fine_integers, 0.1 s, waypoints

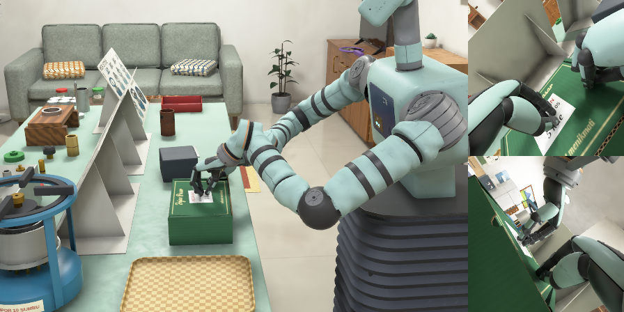R 555 -77 863, 66 22 -72, 58 46 68, 0, tips 7 41 102, 15 40 105, 6 37 58. L 572 -3 868, 10 -6 -99, -97 22 -11, 1, tips 14 -34 104, 18 -47 106, 3 -47 105. Base. Camera 591 1327 1468, -7 -93 -35, -100 7 0
55516,-7698,86258,12021,22064,7465,0,748,4057,10182,1513,4012,10467,550,3654,5823,57182,-285,86776,-19295,24175,-1726,113,1434,-3355,10365,1773,-4741,10575,330,-4716,10496,0,0,0

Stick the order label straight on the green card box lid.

55543,-7795,86064,11979,21968,7615,0,1350,4258,10262,1599,3531,10272,553,3659,5778,57364,1446,86764,-19609,24504,-2325,357,1134,-2956,10465,1768,-4680,10511,430,-4716,10496,0,10,7
